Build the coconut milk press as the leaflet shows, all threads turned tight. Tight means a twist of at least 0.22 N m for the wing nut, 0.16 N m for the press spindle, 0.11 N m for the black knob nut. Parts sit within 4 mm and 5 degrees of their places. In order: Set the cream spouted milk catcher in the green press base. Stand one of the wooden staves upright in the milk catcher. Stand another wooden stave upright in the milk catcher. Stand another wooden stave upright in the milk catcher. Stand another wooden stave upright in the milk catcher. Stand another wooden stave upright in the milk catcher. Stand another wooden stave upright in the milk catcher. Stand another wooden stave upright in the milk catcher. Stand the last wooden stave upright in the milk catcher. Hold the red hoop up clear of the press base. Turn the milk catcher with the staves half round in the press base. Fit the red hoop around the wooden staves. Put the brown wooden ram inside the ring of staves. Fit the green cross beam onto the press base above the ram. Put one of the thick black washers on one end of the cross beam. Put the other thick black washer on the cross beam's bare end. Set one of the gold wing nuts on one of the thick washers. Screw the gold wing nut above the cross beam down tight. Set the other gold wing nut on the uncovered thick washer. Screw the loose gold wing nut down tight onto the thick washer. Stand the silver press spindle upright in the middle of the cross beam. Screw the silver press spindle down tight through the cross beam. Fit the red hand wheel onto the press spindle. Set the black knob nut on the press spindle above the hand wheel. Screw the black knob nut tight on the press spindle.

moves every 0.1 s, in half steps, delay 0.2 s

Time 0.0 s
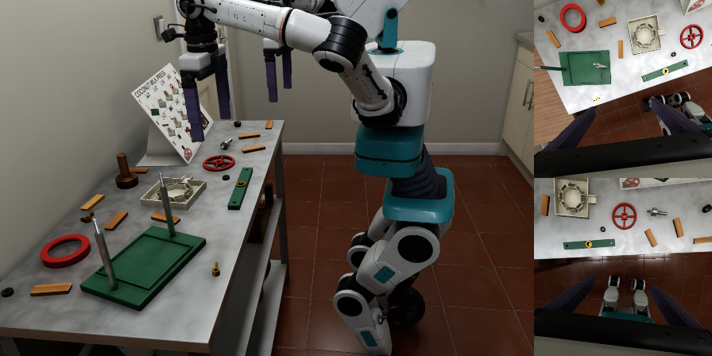C527 R507601575500600500535500594128e548546636 L465591484500600500535500594128e533544458

hold
R500494500 L500494500
R500482500e500482500 L500482500e500482500
R500466500e500464500 L500466500e500464500
R500454500e500456500 L500454500e500456500
R500448500e502456499 L500448500e500454503
R500454500e502456499 L500454500e500456503
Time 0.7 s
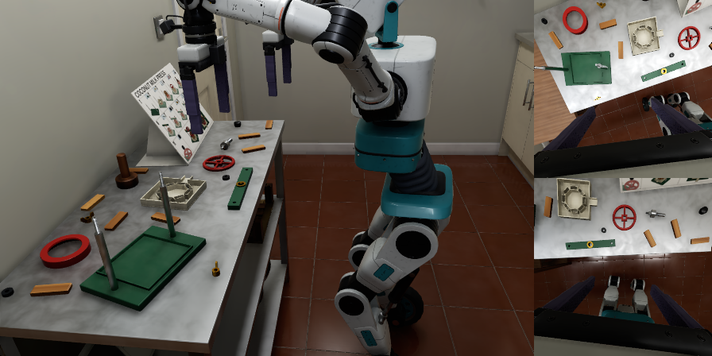C527 R506595575500600500535500594128e548542636 L465585484500600500535500594128e533539459

R500460500e500460500 L500460500e500460500
R500468500e498464501 L500468500e500464497
R500484500e498474504 L500484500e501474494
hold
hold
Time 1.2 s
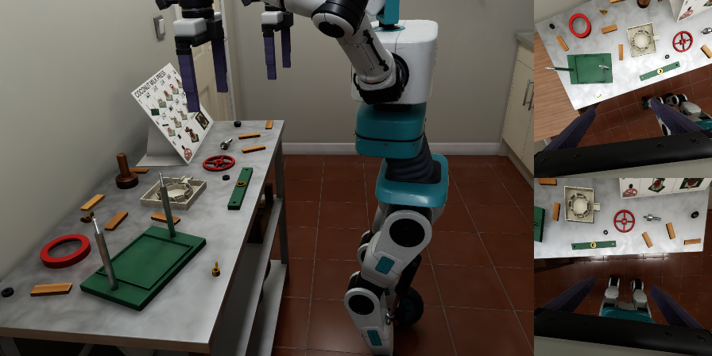C527 R507584575500600500535500594128e548529636 L465574484500600500535500594128e533527458

hold
hold
R503502508500504500500 L508500507
R509508518500508500500 L514504514
R515516532500514500500 L526510526
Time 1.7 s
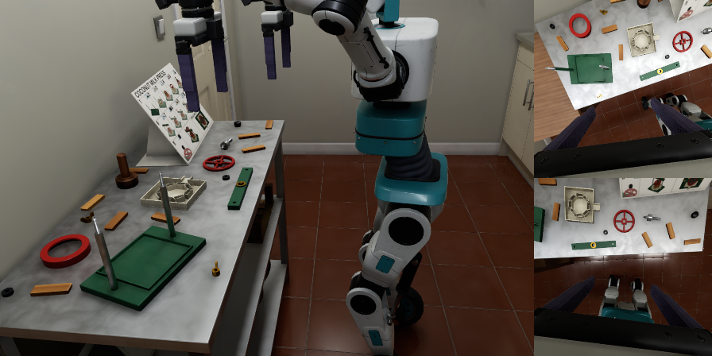C527 R507584575500600500535500594128e547529636 L465574484500600500535500594128e533527458

R522522544500520500500 L536514535
R529528559500526500500 L545516546
R533536571500530500497 L554520554501500502500
R539542581500536500500e544506580 L564524564
R543546589499540498494e553508583 L573526569500500500500
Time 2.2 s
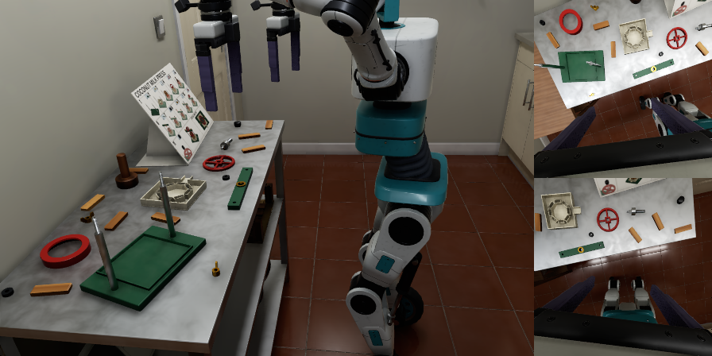C527 R513591589499600500555500584128e553531653 L476578495499600500535500594128e538527455

R545546592500540497500e558514582 L574528571
R546546593502540499492e561518577 L573528572
R545546592502540499500e566524573 L567526564
R544548590502540499500e570528569 L560522557
R544548593502540499500e574534564 L550518547502500496500e497492510
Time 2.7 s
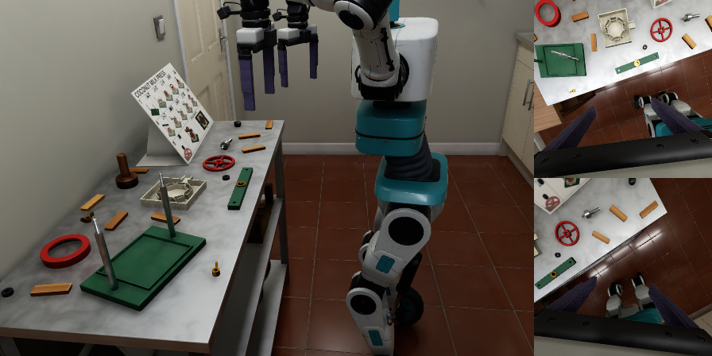C527 R526604614500600500582501557120e570535675 L496586514498600499535501594128e544524456

R544546593502540499500e579540560 L540514537e485502504
R544546590500542500500e582546555 L527510527e487502503
R544546590502540499497e583550546 L518508519
R542542584502536499500e580550536
R536538574502534499497e571550528
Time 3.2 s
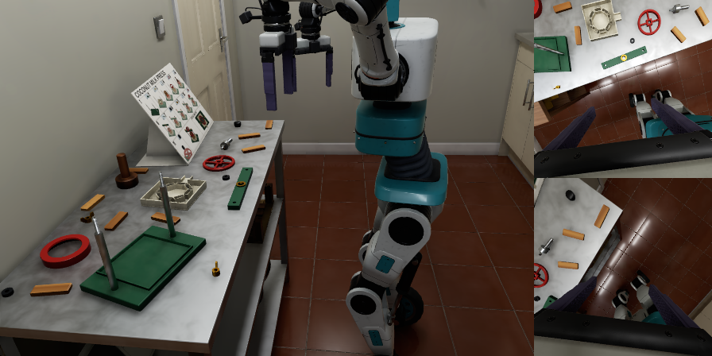C527 R537616638499600499597501524120e588544689 L506589523500600500534500594128e542522457

R529532562502528499497e558542518
R523526548502522499500e547532511 L500500500
R517516535503514500500
R510510523503508500500
R504506512502504499500
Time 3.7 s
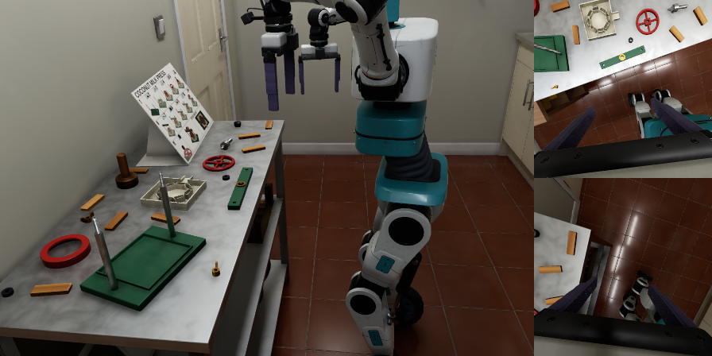C527 R546626656500600500600500496117e609559697 L506590524500600500534500594128e542522458

hold
R500500500
R500500500500500500500
hold
B500500504
B500500512
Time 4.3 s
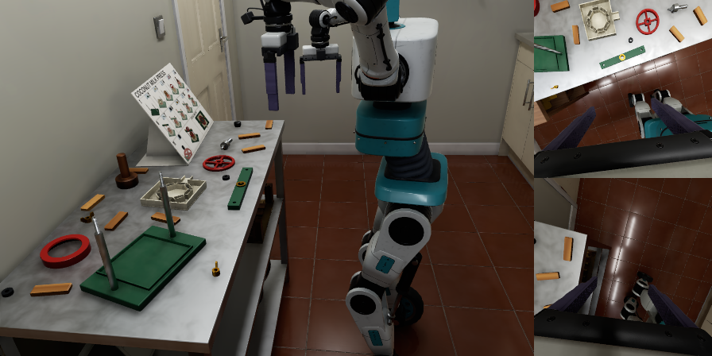C527 R546627657500600500600500494117e610559697 L506590524500600500535500594128e542522458

B500500520
R500498497 L500500497 B500500528
B500500535
R499500498 B500500543
B500500550
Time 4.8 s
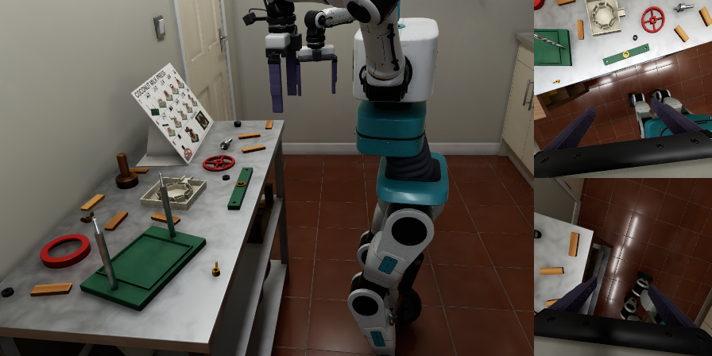C527 R540627653500600500600500501117e598559697 L509590517500600500528500596128e552522453

B500500556
B500500561
R499500498 L502500499 B500500566
B500500571
B500500574
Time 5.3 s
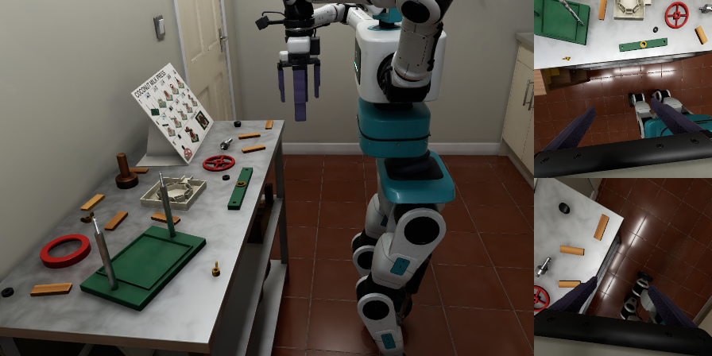C527 R521627638500600500597500523117e567559694 L520590499500600500507500600128e577523445

B500500577
B500500579
B500500580
B500500580
B500500580
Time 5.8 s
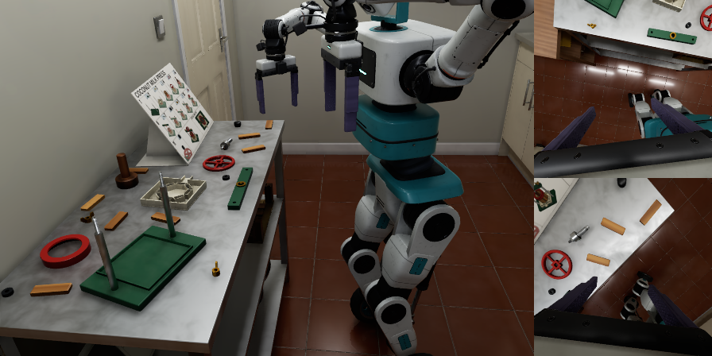C527 R501627612500600500587500550117e529559678 L542590479500600500477500597128e612523444

B500500578
B500500576
B500500573
B500500569
B500500564
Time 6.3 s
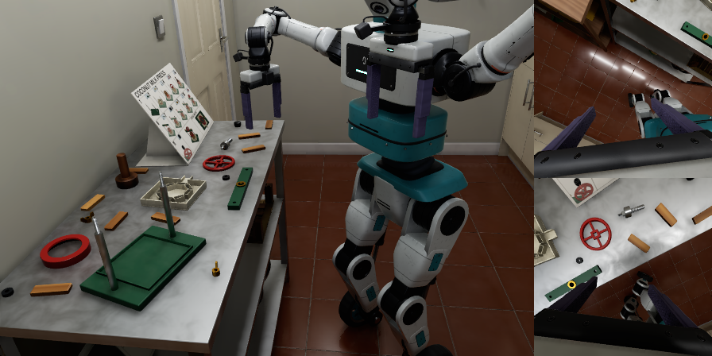C527 R491627584500600500570500572117e502559658 L566590467500600500451500587128e640523451

B500500559
B500500554
B500500547
B500500540
R500500503 L498500501 B500500533
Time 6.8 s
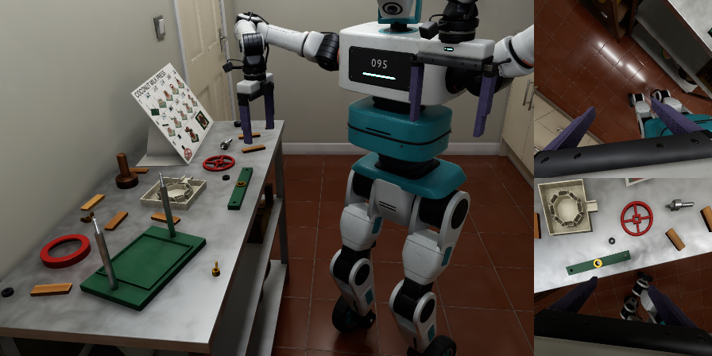C527 R488627557500600500550500587117e481559632 L590590462500600500432500573128e665523464

B500500525
B500500517
R498500501 L497500500 B500500509
B503500502
B513500499
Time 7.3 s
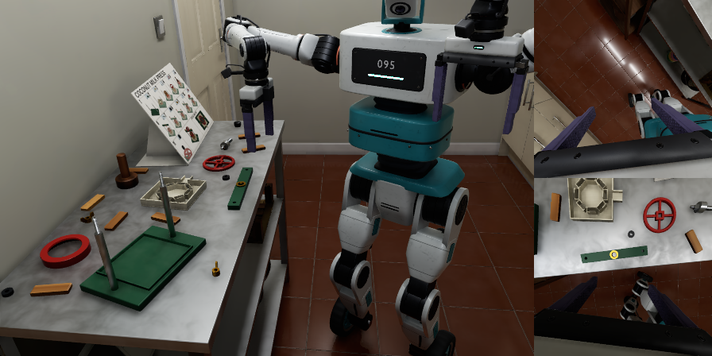C527 R490627544500600500540500592117e474559618 L601590461500600500424500565128e676522472

L499500498 B527500500
B540500500
B550500500
B557500500
B560500501
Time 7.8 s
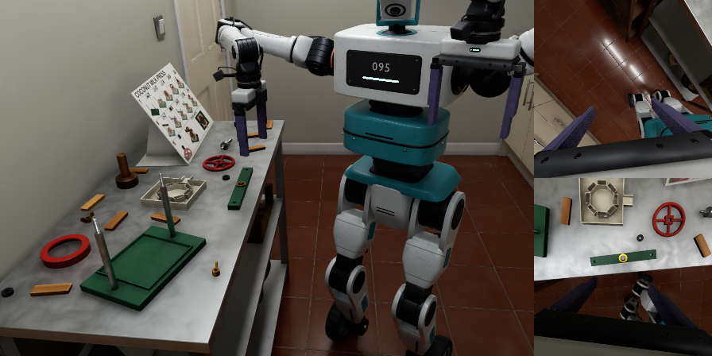C527 R481627534500600500539500592117e463560605 L593590451500600500423500564128e665522460

B559500501
B554500500
B545500500
B534500500
B522500500
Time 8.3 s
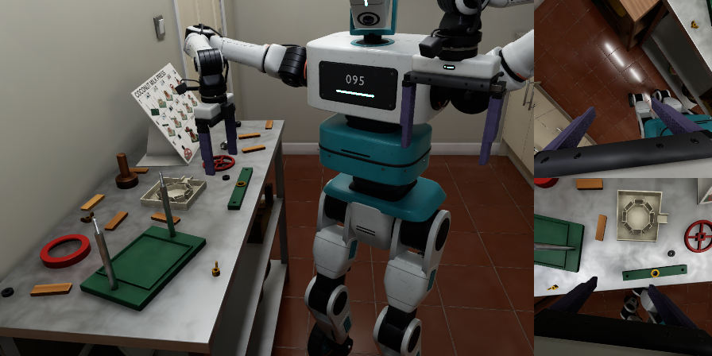C527 R460627509500600500539500592117e443559581 L572590426500600500423500564128e645522436

hold
B500500502
B499500504
hold
hold
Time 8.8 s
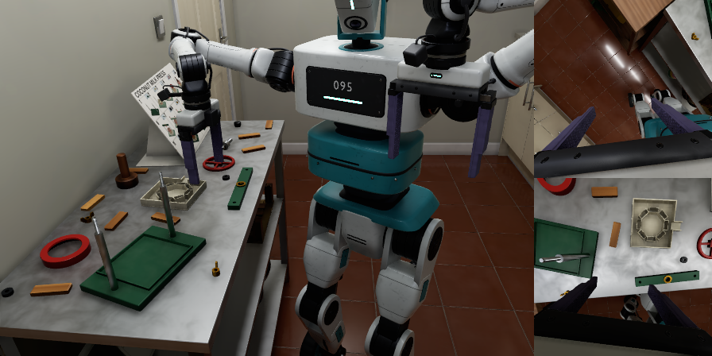C527 R455627503500600500539500592117e439559576 L567590421500600500423500564128e642522432

hold
hold
hold
hold
R492504506502504499500
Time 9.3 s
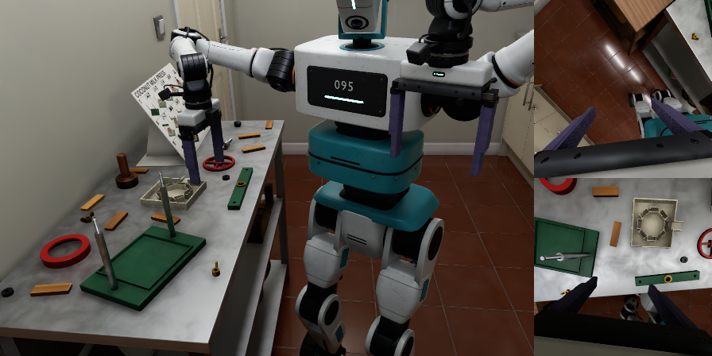C527 R455627503500600500538500592117e439559576 L568590421500600500423500564128e642522433

R481508515500510497500
R469514525502516496500
R459518535503520495500
R449526548503528495500
R439534561505534496500
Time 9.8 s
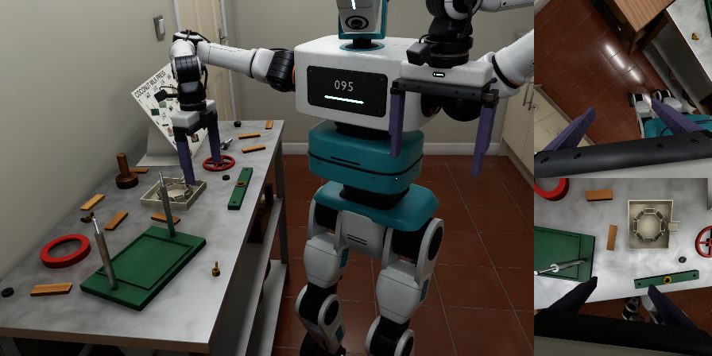C527 R450629507503600501547498588117e440565582 L568590421500600500423500564128e642522433

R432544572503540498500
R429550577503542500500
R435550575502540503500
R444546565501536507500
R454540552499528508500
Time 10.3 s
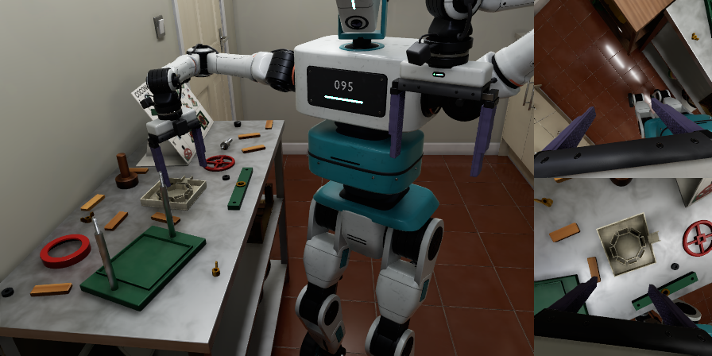C527 R432640525507600502575494566117e449579597 L568590421500600500423500564128e642522433

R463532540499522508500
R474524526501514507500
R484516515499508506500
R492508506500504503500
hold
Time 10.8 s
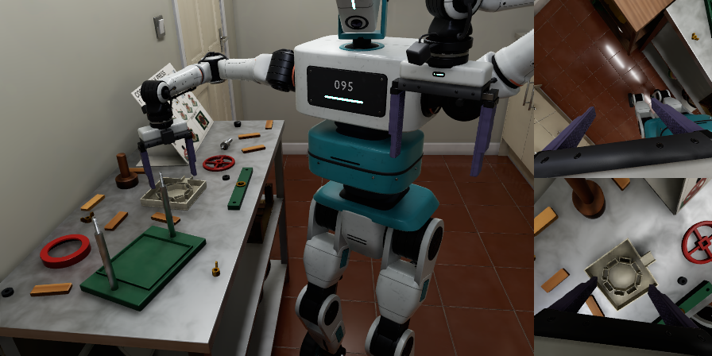C527 R423649536501600500587499549117e455584603 L568590421500600500423500564128e642522433

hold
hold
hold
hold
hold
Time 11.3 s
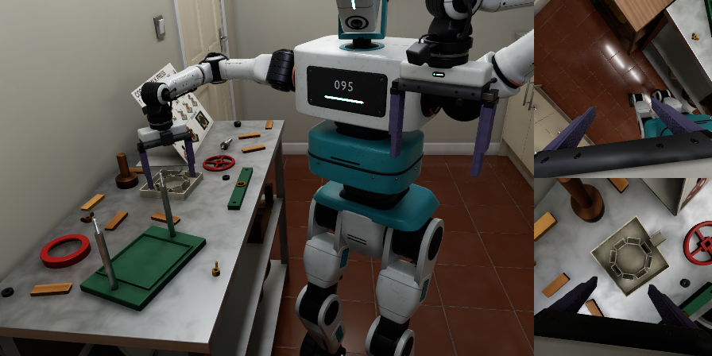C527 R422650537500600500588500547117e456584604 L568590421500600500423500564128e642522433

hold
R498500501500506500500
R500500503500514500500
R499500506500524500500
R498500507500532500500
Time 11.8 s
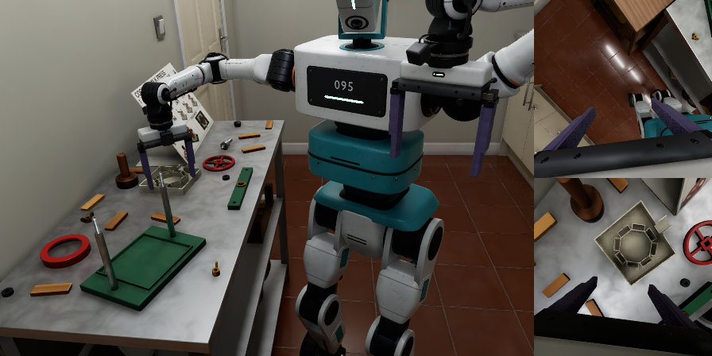C527 R421650537500600500590500544117e456584604 L568590421500600500423500564128e642522433

R496500511500542500500e508510507
R496500514500550500500e509516505
R496500514500558500500
R495500517500564500500
R495500517500566500500
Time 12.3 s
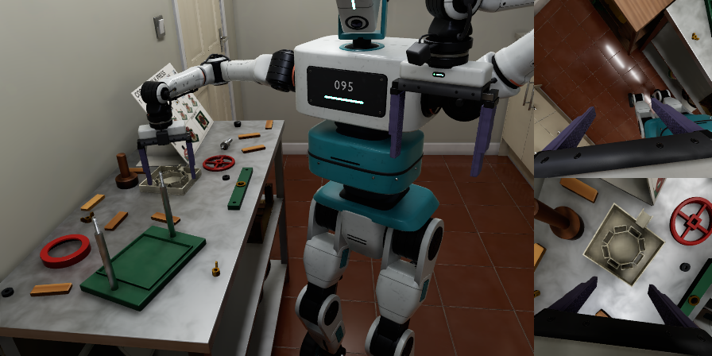C527 R421650540500600500600500507117e458587605 L568590421500600500423500564128e642522432

R495498517500566500500
R495500517500568500500e509512505
R495500517500568500500e509512505
R495500517500566500500e509510505
R494500518501566502500e509510505
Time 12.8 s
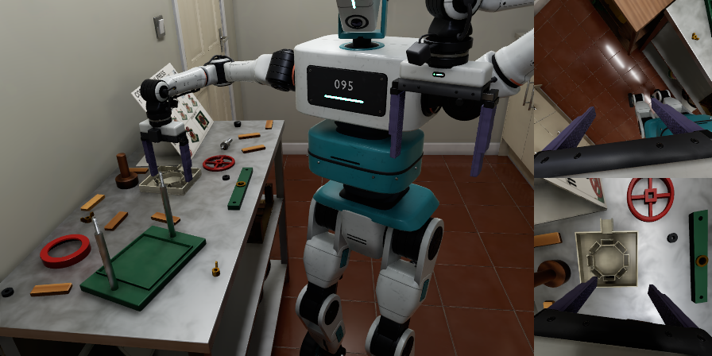C527 R419650544500600500587500451117e460588607 L568590421500600500423500564128e642522432

R492500516501568502500
R495500517500568500500
R495500517500566500500
R495500517500566500500e508510504
R495500517500568500500
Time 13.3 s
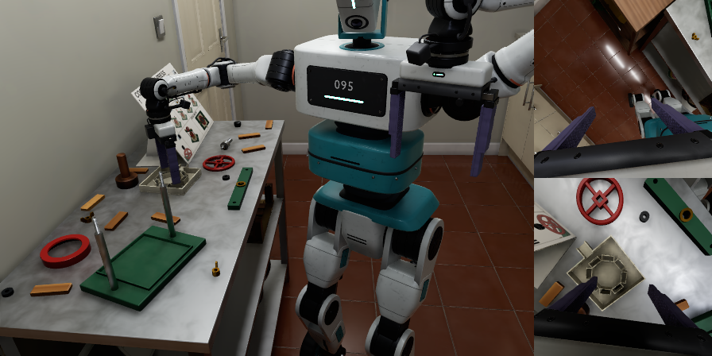C527 R418650549500600500533500406117e463590609 L568590421500600500423500564128e642522432

R495500517500568500500
R495500517500566500500
R494500515500566500500
R495500517500566500500
R495500517500566500500
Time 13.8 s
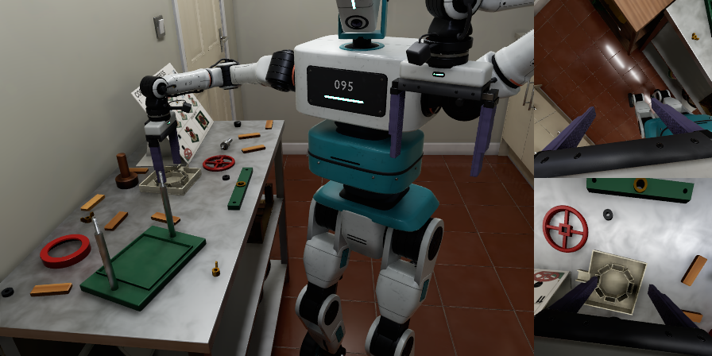C527 R416650554500600500470500405117e466592611 L568590421500600500423500564128e642522433

R494500515502562499500
R496500514502554499500
R497500510500544500500e507510502
R499500508500536500500
R498500507500526500500
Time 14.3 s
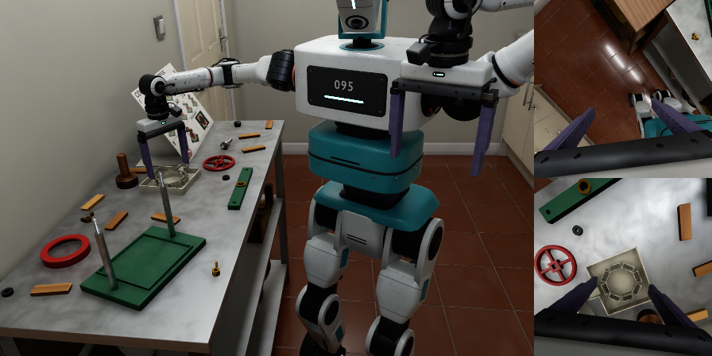C527 R415650558500600500425500434117e467591611 L568590421500600500423500564128e642522433

R498500504500516500500
hold
hold
R500508500500500500500
R500518500
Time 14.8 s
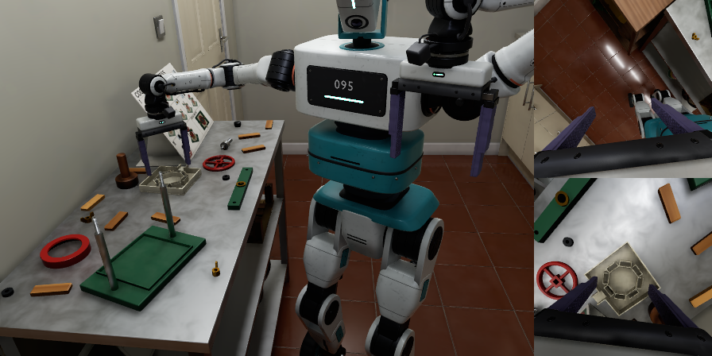C527 R415650559500600500412500452117e468593612 L568590421500600500423500564128e642522432

R500530500
R500538500501502502500
R500538500e503506500
R500530500
R498520501
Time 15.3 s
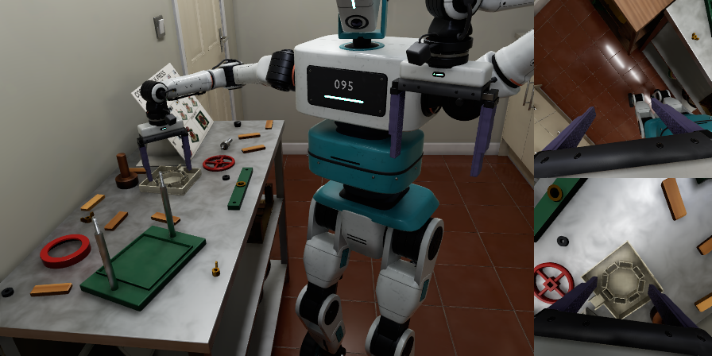C527 R415656559500600500412500452117e468592612 L568590421500600500423500564128e642522432

R498512501
R500504500
hold
R500500500500500500477
hold
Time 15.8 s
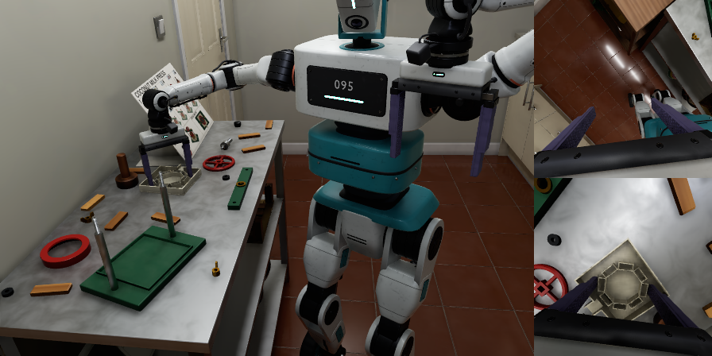C527 R415661559500600500412500453117e468593612 L568590421500600500423500564128e642522432

hold
hold
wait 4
R500496497
R499490493
R497482480
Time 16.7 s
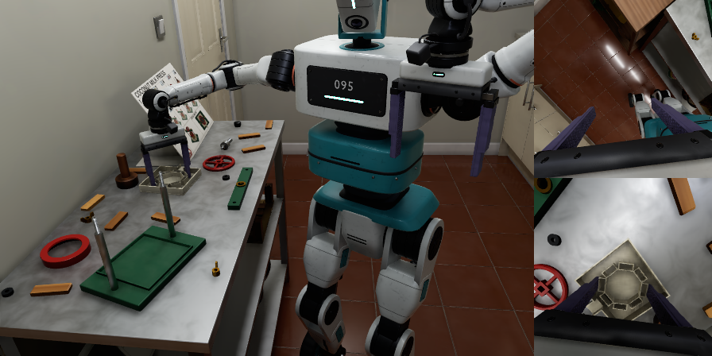C527 R415661559500600500412500453105e468593612 L568590421500600500423500564128e642522432

R494476464
R490470446500498500500
R486468432500494500500
R481470415500486500500
R476472402500478500500
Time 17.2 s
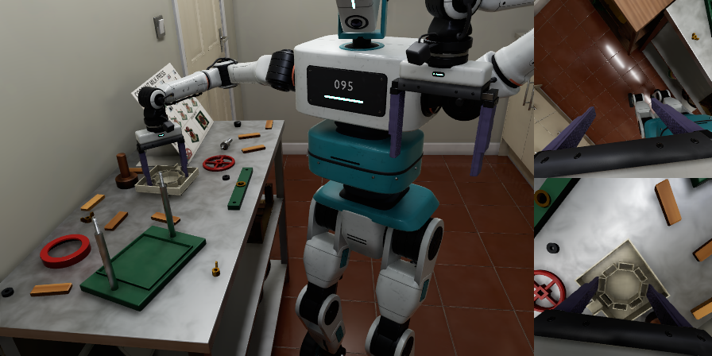C527 R413656550500600501413500452105e459587606 L568590421500600500423500564128e642522433

R468474395498468501500
R464480391498458501500
R460484392498446501500e440454399
R455488392498438501500
R451490393498434501500
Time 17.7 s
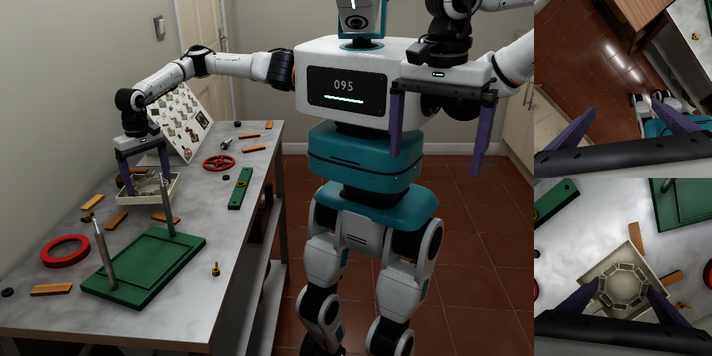C527 R406650525500600501427501431105e443573589 L568590421500600500423500564128e642522433

R449488395498432501500
R452490395498432501500
R456490397500434503500
R471492403500440503500
R491492408500448503500
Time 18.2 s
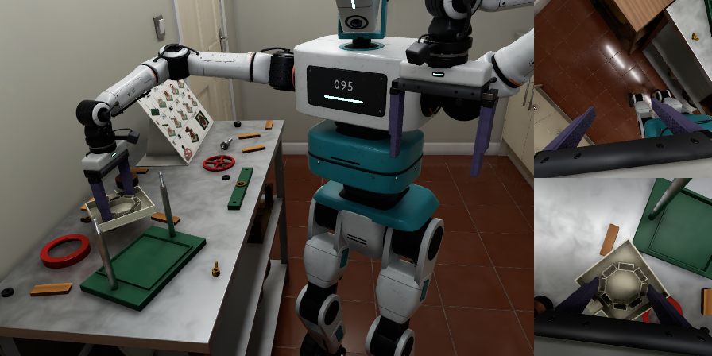C527 R392648492501600500488500401105e433568550 L568590421500600500423500564128e642522433

R515494416500460503500
R538496426498470501500e510494451
R563500435498480501500e507488467
R581502441498490501500
R585504450500496500500
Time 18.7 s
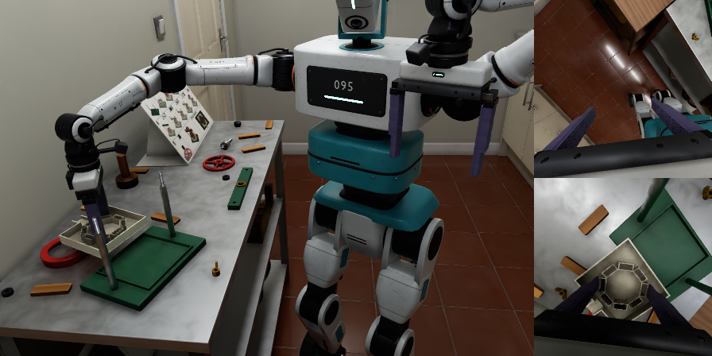C527 R396648468500600500529500404105e435568531 L568590420500600500423500564128e642522433

R579506458
R568506466
R553506476
R535504483
R520504489
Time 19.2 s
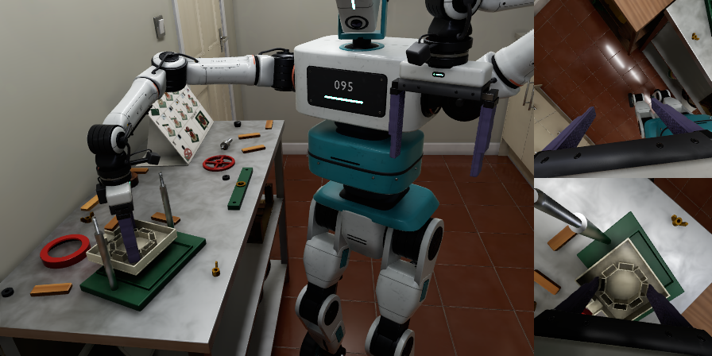C527 R417650456499600500532501405105e436566527 L568590420500600500423500564128e642522433

R509500495
R503498500
hold
hold
hold
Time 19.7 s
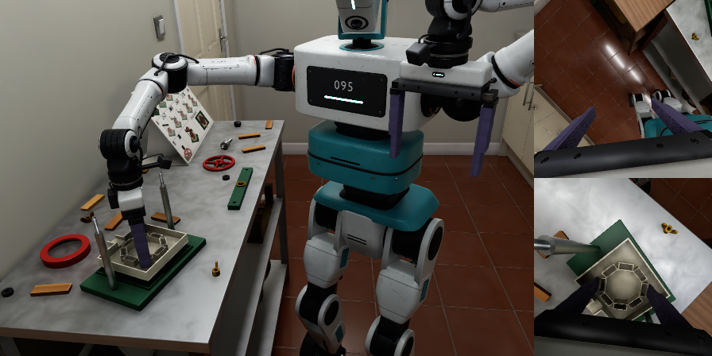C527 R421651454499600500532500405105e436567526 L568590421500600500423500564128e642522433

R499502498
R499506498
R500508500
R500508500
R500508500
R500508500
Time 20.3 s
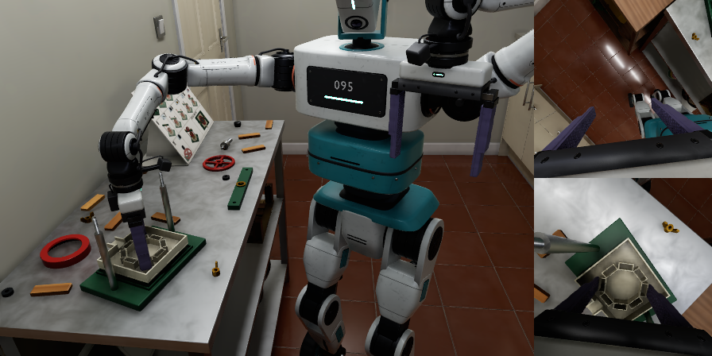C527 R420653454499600500532500405105e436567525 L568590420500600500423500564128e642522433

R500508500
R500508500
R500508500
R501504502500502500500
hold
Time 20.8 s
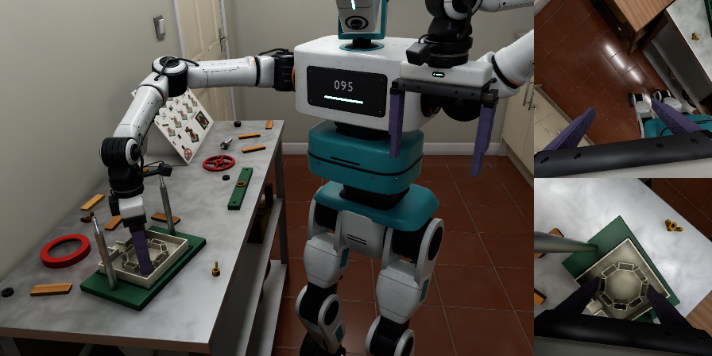C527 R420656454499600500532500405105e436569525 L568590421500600500423500564128e642522433

R500504500500500500500
hold
hold
R500498500
hold
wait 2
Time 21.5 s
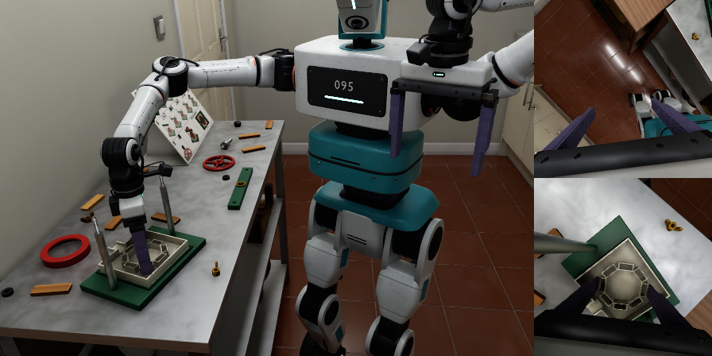C527 R420656454499600500531500405105e436569525 L568590421500600500423500564128e642522433

R500500500500500500510
hold
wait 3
R501498502
R501494502
R500482503
